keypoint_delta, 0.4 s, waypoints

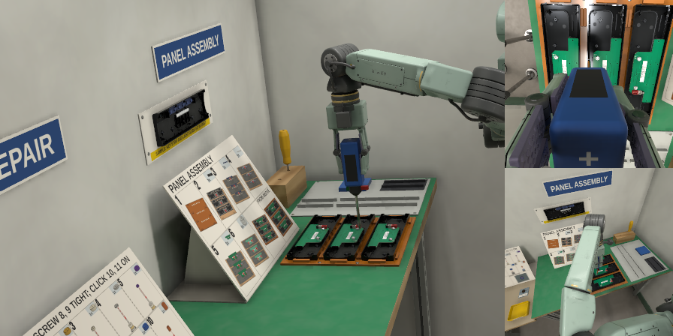R 171 494 1713, 1 100 -1, -95 1 31, 41. Base. Camera 694, -3 27 96, 99 13 0

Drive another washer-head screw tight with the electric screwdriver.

R486515506489500499508499497 B499500500
